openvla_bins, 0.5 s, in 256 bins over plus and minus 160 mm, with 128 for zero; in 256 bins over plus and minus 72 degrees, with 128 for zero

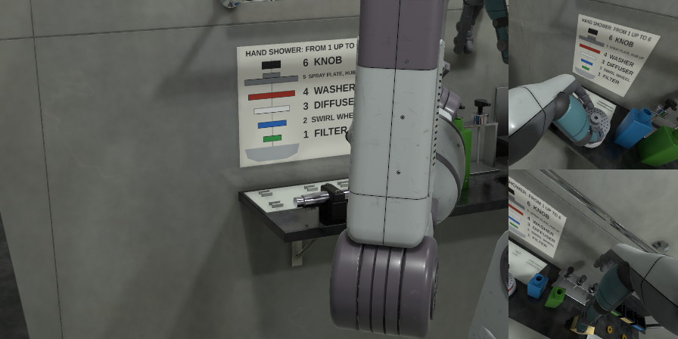R 445 -231 1638, 2 96 29, -38 -26 89, 119, tips 21 -14 152, 30 130 154, 6 130 155. L 244 -21 1558, 33 49 80, 89 11 -44, 32, tips 22 -22 153, 22 -95 155, 9 -56 78. Camera 532, -2 -96 -29

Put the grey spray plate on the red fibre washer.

128 128 128 128 128 128 255 128 128 128 128 128 128 128 128 128 128 144 133 128 128 128 37 128 128 128 128 128 128 128 128 128
